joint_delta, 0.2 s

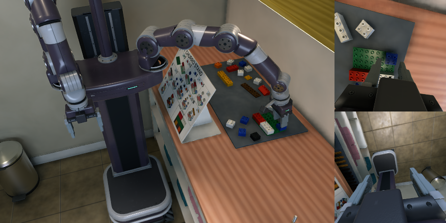R joints -11 3 25 125 0 27 11, 323 -134 224, 0 0 -100, 0 -100 0, 94. L joints 54 72 5 57 -11 37 45, 373 672 64, 0 21 -98, 100 1 1, 43. Torso joints 827. Base. Camera 1152 -14 975, -73 17 -66, 27 96 -6

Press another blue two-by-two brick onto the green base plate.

L489406545617534456410500 B500500500
